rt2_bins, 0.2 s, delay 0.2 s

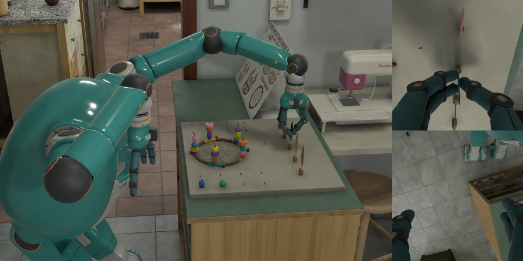R 262 -238 1055, 0 0 -100, 0 100 0, 126, tips 0 -75 146, 12 74 147, -12 74 147. L 631 310 922, 0 -1 -100, 97 26 -1, 0, tips 0 10 146, 12 -7 147, -12 -6 147. Base. Camera 610 -1412 1826, -15 87 -47, 99 17 -1

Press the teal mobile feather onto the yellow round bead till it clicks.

0 128 128 128 128 128 128 0 128 128 128 128 128 128 128 128 128 125 126 140 128 128 128 255 128 122 124 128 132 126 128 132 125 128 128 128
